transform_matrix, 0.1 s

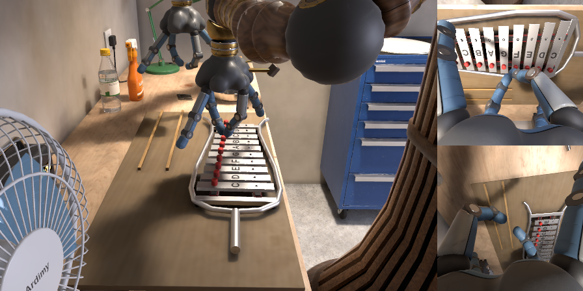R 654 -241 187, -1 0 -100, -62 78 0, 26, tips 0 -23 163, 146 0 158, 0 23 163, -146 0 157. L 531 79 123, -1 0 -100, -71 70 1, 0, tips 0 10 178, 132 0 168, 0 -7 178, -133 0 168. Base. Camera 534 932 499, 1 -90 -44, -100 -1 0
right matrix: -0.782 -0.623 -0.009 0.654 -0.623 0.782 -0.002 -0.241 0.008 0.004 -1.000 0.187; gripper: 0.026; thumb: 0.000 -0.023 0.163; index: 0.146 0.000 0.158; middle: 0.000 0.023 0.163; ring: -0.146 0.000 0.157
left matrix: -0.704 -0.710 -0.006 0.531 -0.710 0.704 0.004 0.079 0.001 0.007 -1.000 0.123; gripper: 0.000; thumb: 0.000 0.010 0.178; index: 0.132 0.000 0.168; middle: 0.000 -0.007 0.178; ring: -0.133 0.000 0.168
base: 0.000 0.000 0.000

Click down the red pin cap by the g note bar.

right matrix: -0.782 -0.623 -0.001 0.664 -0.623 0.782 -0.001 -0.264 0.002 0.000 -1.000 0.183; index: 0.145 0.000 0.158; ring: -0.147 0.000 0.157
left matrix: -0.705 -0.710 0.002 0.538 -0.710 0.705 -0.003 0.061 0.001 -0.003 -1.000 0.105; thumb: 0.000 0.007 0.177; middle: 0.000 -0.003 0.177; ring: -0.137 0.000 0.165
